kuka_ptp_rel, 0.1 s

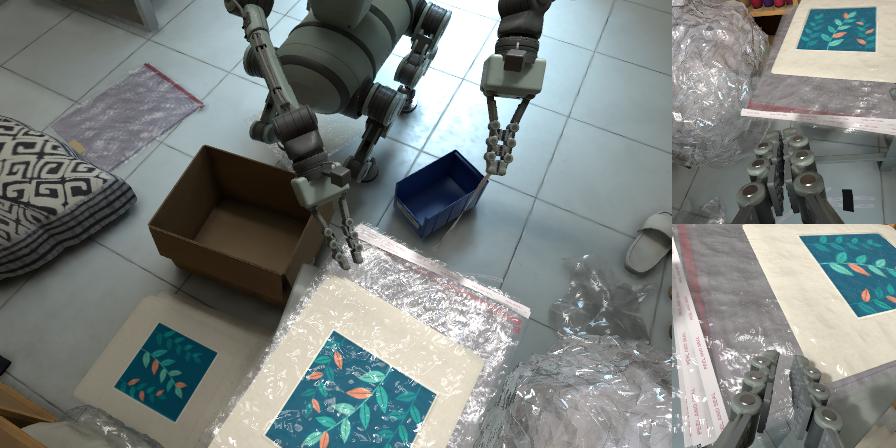R joints 59 -23 -52 34 44 -39 166, 704 332 496, 44 64 -63, 82 -57 0, 14. L joints 77 103 -83 126 -133 51 60, 517 500 642, 73 24 -64, 31 -95 -1, 1. Torso joints 64. Camera 1043 479 1227, -46 -23 -86, -45 89 0

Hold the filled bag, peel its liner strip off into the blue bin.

R: PTP_REL {A1 0.12, A2 -0.07, A3 0.07, A4 -0.20, A5 0.11, A6 0.01, A7 -0.14}
R: GRIP(14.3)
L: PTP_REL {A1 -1.76, A2 1.97, A3 -2.67, A4 0.18, A5 -2.33, A6 -5.43, A7 -0.48}
L: GRIP(0.0)
